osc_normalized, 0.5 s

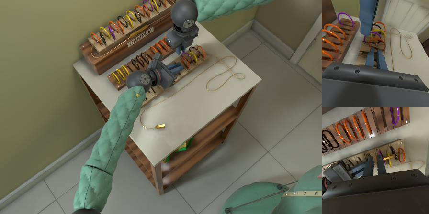R 798 -67 84, 4 -2 -100, -16 -99 1, 11. L 768 -31 37, -5 -90 -42, -100 5 0, 9. Camera 337 422 1017, 32 -26 -91, -67 -74 -2

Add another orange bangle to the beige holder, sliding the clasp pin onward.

[0.524, -0.074, -0.016, 0.061, 0.427, 0.150, 0.79, 0.003, -0.002, -0.003, 0.000, 0.000, -0.001, 0.83]
